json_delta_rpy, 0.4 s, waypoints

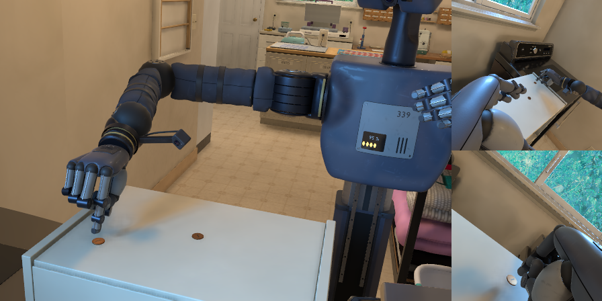R 618 -431 26, 54 6 -84, 83 10 55, 0, tips 21 44 81, 17 48 125, 6 43 74, -10 40 66, -22 39 60. L 413 27 244, -38 -80 -46, -90 44 -3, 96, tips 15 12 123, 21 -106 124, 4 -106 125, -13 -107 122, -28 -104 102. Camera 1163 -105 376, -91 -23 -33, -27 96 7

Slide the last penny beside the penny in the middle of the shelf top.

{"right": {"position": {"x": 0.1, "y": -0.8, "z": -16.0}, "rotation": {"roll": -0.1, "pitch": 0.0, "yaw": 0.5}, "thumb": {"thumb_x": 0.5, "thumb_y": 0.1, "thumb_z": -0.2}, "index": {"index_x": -0.8, "index_y": 0.6, "index_z": -0.5}, "middle": {"middle_x": -0.2, "middle_y": -0.5, "middle_z": 0.0}, "ring": {"ring_x": 0.0, "ring_y": 0.0, "ring_z": -0.1}, "little": {"little_x": 0.0, "little_y": 0.0, "little_z": -0.1}}, "left": {"position": {"x": 0.0, "y": -0.1, "z": 0.0}}}
